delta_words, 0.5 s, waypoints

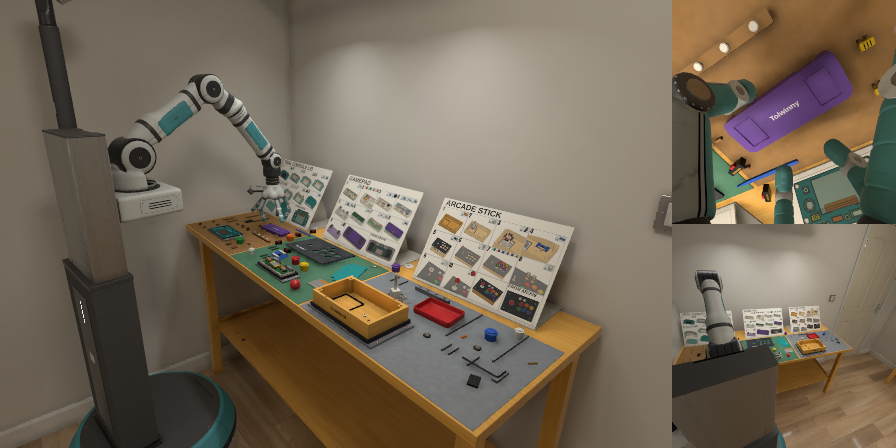R -275 539 1730, 0 100 -1, 73 0 69, 80, tips 0 -50 147, 113 -37 129, 27 38 147, -28 38 147, -113 -36 129. Base. Camera 1465, 0 31 95, 100 -1 0

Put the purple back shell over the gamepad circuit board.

R left 1 down 3 away 13 tipaway 0 close 4t500504499i499500501m500499500r501499500l500500500 B500500500
